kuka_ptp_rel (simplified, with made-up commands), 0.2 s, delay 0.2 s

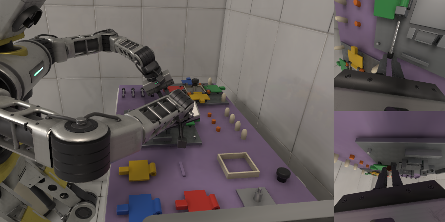R joints 89 38 -95 90 116 -42 -60, 525 -27 62, 18 73 -67, -96 -3 -29, 13. L joints 91 44 -92 108 -114 78 -23, 516 166 48, 45 1 -89, -89 0 -45, 14. Torso joints 332. Base. Camera 378 -732 461, 13 89 -44, 99 -13 3

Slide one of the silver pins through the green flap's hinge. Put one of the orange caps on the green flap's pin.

R: PTP_REL {A1 -0.49, A2 0.10, A3 0.08, A4 -0.01, A5 0.10, A6 0.25, A7 -0.13}
R: GRIP(0.0)
L: PTP_REL {A1 0.00, A2 -0.11, A3 0.01, A4 -0.01, A5 -0.03, A6 0.06, A7 0.09}
L: GRIP(4.6)
